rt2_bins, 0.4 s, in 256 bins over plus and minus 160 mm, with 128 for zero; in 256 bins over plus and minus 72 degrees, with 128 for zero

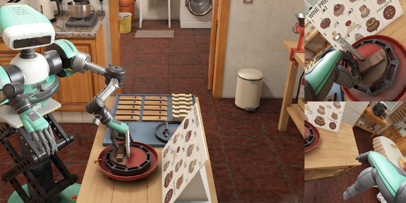R 515 -303 269, 0 0 -100, 100 0 0, 96, tips 15 -12 123, 21 106 124, 4 106 125, -13 107 122, -28 104 102. L 580 41 94, 4 -3 -100, -82 -58 -1, 23, tips 15 -29 124, 24 -66 125, 6 -66 125, -10 -42 56, -22 -42 51. Base. Camera 1516 -970 1030, -53 71 -46, 80 60 0

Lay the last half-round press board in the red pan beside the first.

0 128 128 128 128 128 128 0 128 128 128 128 128 128 128 128 128 128 128 128 128 128 128 120 137 154 128 128 115 155 128 135 128 128 123 128 128 122 128 128 129 133 128 129 132 128 128 128
